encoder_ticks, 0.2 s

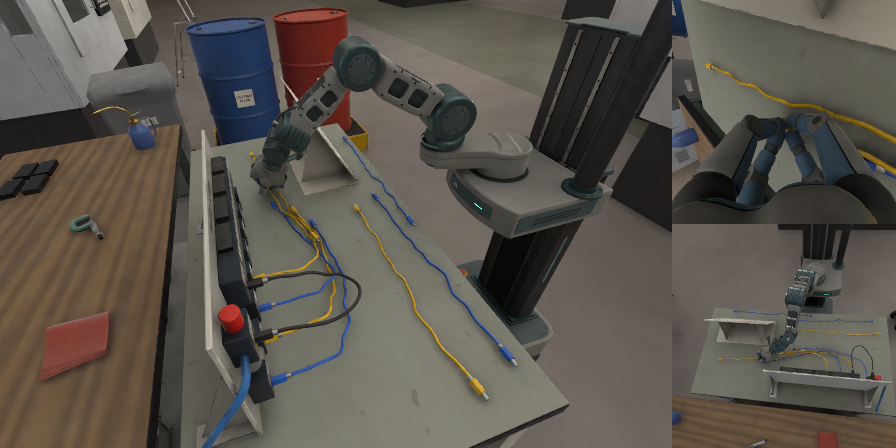R joints 19 -13 51 89 36 17 -89, 694 -301 42, 21 -59 -78, 48 76 -44, 6, tips 0 -9 159, 18 0 161, 0 16 161, -10 0 159. Torso joints 583. Base. Camera 692 653 632, -18 -74 -65, -96 28 -6
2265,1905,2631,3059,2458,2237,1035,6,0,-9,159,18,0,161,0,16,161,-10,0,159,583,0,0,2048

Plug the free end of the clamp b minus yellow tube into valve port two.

2265,1905,2606,3064,2463,2253,1023,0,0,2,153,-5,0,150,0,-4,150,6,0,150,583,0,0,2048
